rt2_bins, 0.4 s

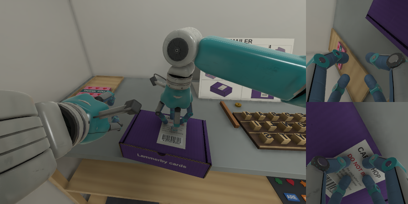R 437 -43 883, 1 0 -100, 3 -100 0, 29, tips 0 -22 123, 19 0 122, 0 21 122, -23 0 123. L 380 135 958, 84 7 -54, -22 -87 -44, 38, tips 0 26 123, 25 0 123, 0 -25 123, -26 0 123. Base. Head 3 35. Camera 163 5 1145, 82 4 -58, 5 -100 0

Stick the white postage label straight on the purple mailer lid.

0 140 127 137 128 127 137 186 128 128 128 129 128 128 128 130 128 127 128 129 128 128 128 128 128 128 179 128 128 128 128 128 128 128 128 128 128 128 128 128 128 128 128 128
